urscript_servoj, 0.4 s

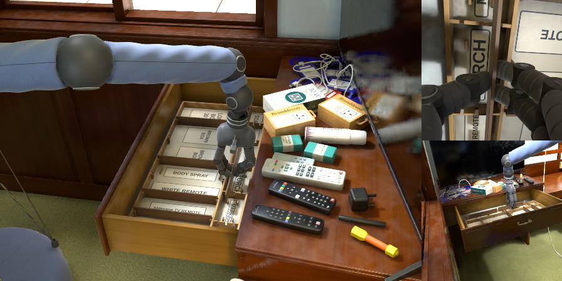R joints 100 21 -126 67 -66 26 -25, 931 -205 748, -10 3 -99, -95 30 10, 0, tips 0 -10 175, 15 10 177, -15 9 177. Torso joints 596. Base. Camera 808 -1457 1823, 4 79 -61, 99 -10 -7
servoj([1.7412, 0.3603, -2.1912, 1.1738, -1.1473, 0.4458, -0.4369])
rq_move(255)
set_thumb([0.000, -0.010, 0.175])
set_index([0.015, 0.010, 0.177])
set_middle([-0.015, 0.009, 0.177])
set_torso([0.596])
set_base([0.000, 0.000, 0.0000])

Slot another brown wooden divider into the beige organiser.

servoj([1.7761, 0.3715, -2.1744, 1.1962, -1.1805, 0.4565, -0.4207])
set_thumb([0.000, 0.025, 0.152])
set_index([0.015, -0.020, 0.161])
set_middle([-0.015, -0.020, 0.160])
set_base([0.000, 0.000, -0.0001])
